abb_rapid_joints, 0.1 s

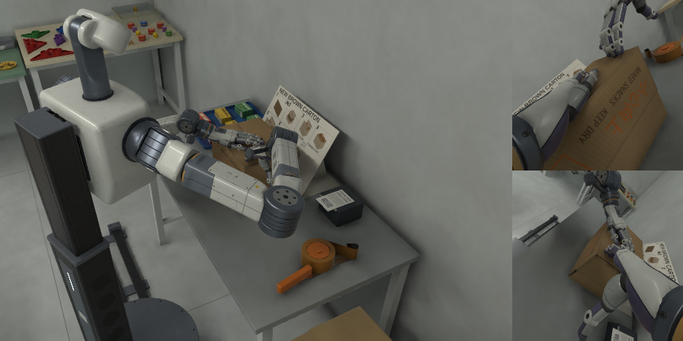R joints 46 75 -54 120 98 -57 -35, 425 -243 220, 1 1 -100, 33 94 2, 96, tips 15 -37 106, 21 130 107, 3 129 109, -12 131 104, -31 125 84. L joints 28 22 -49 109 37 -46 4, 503 -65 166, 22 -38 -90, -55 71 -43, 31, tips 56 -103 75, 26 -143 96, 5 -155 100, -18 -147 95, -40 -124 84. Torso joints 743. Base. Camera -506 -1063 1154, 60 54 -59, 67 -74 0
T_ROB_R: MoveAbsJ [45.9,74.9,-53.6,120.3,98.1,-56.9,-35.1], vmax, fine, tool0;
T_ROB_R: g_MoveTo 96.0;
T_ROB_R: Set_thumb [15.3,-36.7,106.3];
T_ROB_R: Set_index [21.2,129.5,107.3];
T_ROB_R: Set_middle [3.4,129.4,109.0];
T_ROB_R: Set_ring [-12.2,130.7,104.2];
T_ROB_R: Set_little [-30.6,124.8,83.5];
T_ROB_L: MoveAbsJ [28.3,22.1,-49.0,108.9,36.7,-46.1,4.3], vmax, fine, tool0;
T_ROB_L: g_MoveTo 30.7;
T_ROB_L: Set_thumb [55.8,-103.4,74.6];
T_ROB_L: Set_index [25.8,-143.2,95.6];
T_ROB_L: Set_middle [4.7,-155.1,99.9];
T_ROB_L: Set_ring [-17.8,-146.8,94.9];
T_ROB_L: Set_little [-39.5,-124.2,83.9];
Set_torso [743.2];
Set_base [0.0,0.0,0.0];

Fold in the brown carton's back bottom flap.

T_ROB_R: MoveAbsJ [48.9,77.1,-50.8,120.8,102.3,-61.8,-35.0], vmax, fine, tool0;
T_ROB_R: Set_thumb [15.2,-36.7,106.3];
T_ROB_R: Set_index [21.2,129.4,107.4];
T_ROB_R: Set_middle [4.7,127.6,110.4];
T_ROB_R: Set_little [-30.9,124.9,83.4];
T_ROB_L: MoveAbsJ [28.5,21.9,-49.9,107.3,37.3,-47.0,3.9], vmax, fine, tool0;
T_ROB_L: g_MoveTo 27.5;
T_ROB_L: Set_index [25.4,-140.8,98.3];
T_ROB_L: Set_middle [5.7,-150.5,104.7];
T_ROB_L: Set_ring [-16.7,-143.4,98.9];
T_ROB_L: Set_little [-38.5,-120.0,87.7];
Set_base [0.0,0.1,0.0];
